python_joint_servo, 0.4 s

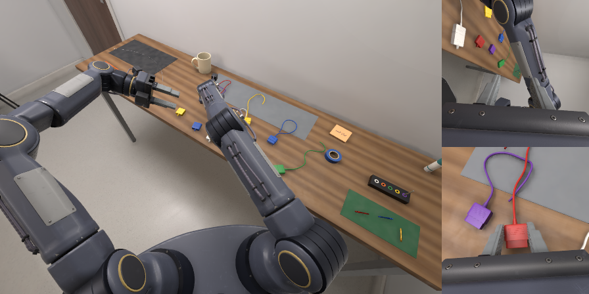R joints -23 88 -50 33 13 41 33, 787 -98 22, 53 -18 -83, -31 -95 1, 38. L joints 21 54 37 62 18 80 -10, 568 65 262, -19 -90 -38, -11 -37 92, 50. Torso joints 527. Camera 46 -10 709, 56 -9 -82, -16 -99 0
right.servo_j([-0.402, 1.544, -0.866, 0.575, 0.234, 0.707, 0.577])
right.gripper.move(0.038)
left.servo_j([0.361, 0.939, 0.646, 1.081, 0.320, 1.394, -0.181])
left.gripper.move(0.050)
torso.move(0.527)

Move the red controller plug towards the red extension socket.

right.servo_j([-0.476, 1.384, -0.884, 0.661, 0.211, 0.812, 0.583])
right.gripper.move(0.027)
